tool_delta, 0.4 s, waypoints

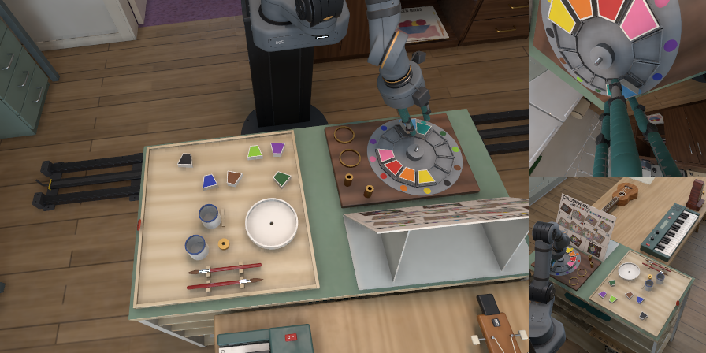R 357 810 623, 45 89 3, -89 45 -9, 44. Base. Camera 880, -6 87 50, 100 7 0

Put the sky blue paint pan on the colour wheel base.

R497507509501499500460
